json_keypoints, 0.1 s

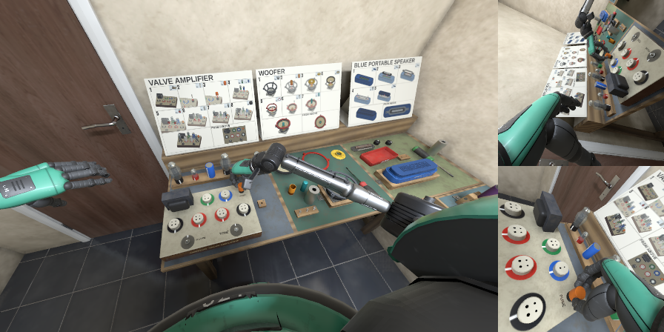R 453 -87 94, 0 0 -100, 75 66 -1, 16, tips 14 33 124, 24 64 125, 6 64 125, -10 43 56, -22 42 51. L 432 333 240, 52 -7 -85, -28 93 -25, 96, tips 15 12 123, 21 -106 124, 4 -106 125, -13 -107 122, -28 -104 102. Base. Head -14 46. Camera 89 -20 603, 66 -17 -73, -25 -97 1
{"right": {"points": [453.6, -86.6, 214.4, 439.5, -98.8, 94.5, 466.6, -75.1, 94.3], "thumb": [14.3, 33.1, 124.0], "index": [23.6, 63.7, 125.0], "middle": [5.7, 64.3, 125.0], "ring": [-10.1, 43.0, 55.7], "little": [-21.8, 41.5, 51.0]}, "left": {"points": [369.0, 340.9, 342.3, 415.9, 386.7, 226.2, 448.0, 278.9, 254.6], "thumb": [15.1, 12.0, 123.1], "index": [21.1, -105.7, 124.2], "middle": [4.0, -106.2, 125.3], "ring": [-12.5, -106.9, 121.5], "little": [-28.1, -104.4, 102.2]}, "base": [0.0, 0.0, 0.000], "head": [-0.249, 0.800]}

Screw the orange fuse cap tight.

{"right": {"points": [454.0, -85.8, 214.2, 445.2, -93.0, 94.3, 463.0, -81.6, 94.1], "thumb": [17.8, 58.3, 113.9], "index": [21.5, 51.0, 120.9], "middle": [5.3, 52.1, 120.0], "ring": [-10.2, 43.3, 55.5], "little": [-21.4, 41.5, 51.0]}, "left": {"points": [369.3, 340.8, 342.2, 416.2, 386.6, 226.1, 448.3, 278.8, 254.5]}, "base": [0.1, 0.0, 0.000], "head": [-0.250, 0.798]}
